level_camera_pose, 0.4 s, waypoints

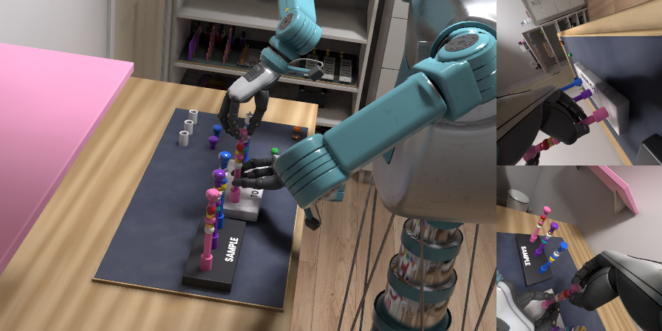R 67 743 1463, 1 100 0, -91 1 -42, 15, tips 12 32 124, 22 61 125, 4 64 126. L 70 856 1465, -92 37 11, -12 0 -99, 5, tips 15 -36 123, 21 -56 125, 5 -56 126. Base. Camera 939, 5 49 87, 99 -10 0
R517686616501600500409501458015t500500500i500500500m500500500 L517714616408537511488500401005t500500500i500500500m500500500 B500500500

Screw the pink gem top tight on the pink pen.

R516686616500600500403500522001t507508498i499497499m500495498 L518715616408538511488500401000t506469485i498522490m500513493
